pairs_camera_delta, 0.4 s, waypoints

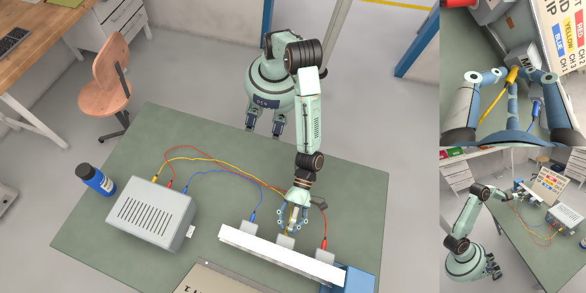R 243 288 884, -30 95 -3, -91 -29 -28, 23, tips 0 -19 146, 14 10 145, -19 11 147. Base. Camera 1005, -7 -49 -87

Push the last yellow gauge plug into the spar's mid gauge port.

position x=+5 y=-25 z=-10 rotation rx=+1.2 ry=+0.3 rz=-0.3 grip=+33 thumb thumb_x=+0 thumb_y=-16 thumb_z=+1 index index_x=+17 index_y=+8 index_z=+1 middle middle_x=-13 middle_y=+7 middle_z=+0 | base forward=+0 left=+0 turn_left=+0.0
